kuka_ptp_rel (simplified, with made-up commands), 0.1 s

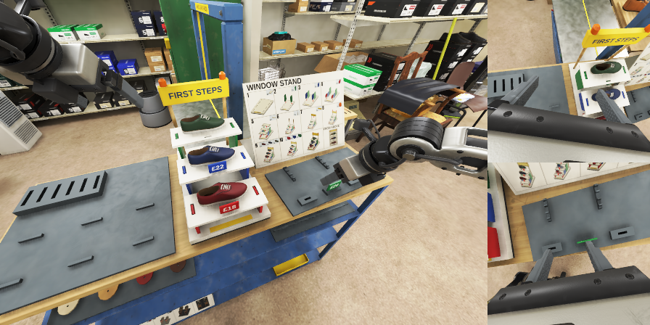R joints 85 70 -96 120 -110 60 31, 447 -256 969, 39 17 -90, 39 -92 0, 64. L joints 101 69 -74 122 -103 87 52, 466 280 1180, 62 0 -79, 0 -100 0, 110. Torso joints 459. Base. Camera 122 0 1336, 72 0 -69, 1 -100 0

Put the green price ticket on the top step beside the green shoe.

R: PTP_REL {A1 -0.09, A2 1.36, A3 -0.71, A4 -1.31, A5 1.00, A6 -1.37, A7 -2.82}
L: PTP_REL {A1 0.00, A2 -0.01, A3 -0.01, A4 -0.05, A5 0.01, A6 -0.01, A7 -0.03}
